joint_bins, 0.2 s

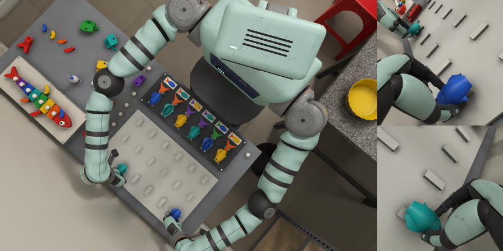R joints 88 30 -82 48 123 -73 -29, 630 -98 840, 1 -34 -94, 17 93 -33, 14, tips 13 20 104, 13 56 105, 6 37 60. L joints 67 35 -39 48 123 -95 -47, 615 180 840, 0 0 -100, -1 100 0, 15, tips 13 -19 104, 13 -57 105, 5 -37 59. Torso joints 219. Base. Camera 368 40 1838, -7 -6 -100, -66 75 0

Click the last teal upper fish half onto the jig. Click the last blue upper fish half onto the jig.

129 153 132 171 129 130 141 2 128 129 127 128 128 128 128 128 127 120 144 127 172 130 129 156 0 128 128 128 128 128 128 128 128 127 128 128 128 128
